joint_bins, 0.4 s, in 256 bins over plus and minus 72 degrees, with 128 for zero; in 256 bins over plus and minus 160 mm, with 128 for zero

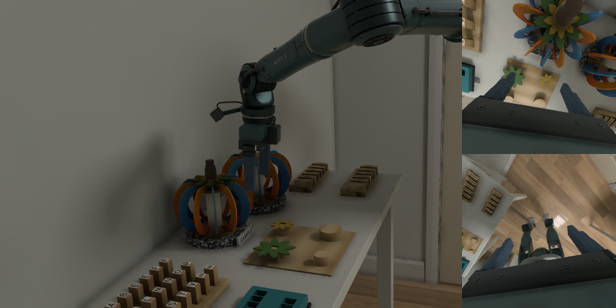R joints 113 29 -81 111 -64 100 -94, 345 -72 406, 0 0 -100, 0 -100 0, 110. L joints 57 103 -80 96 92 -63 37, 293 601 148, 6 5 -100, 69 -73 0, 92. Torso joints 466. Base. Camera -688 1134 518, 87 -42 -27, -46 -89 -8

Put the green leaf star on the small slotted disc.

128 128 128 128 128 128 128 255 122 137 109 127 140 146 97 212 128 128 128 128
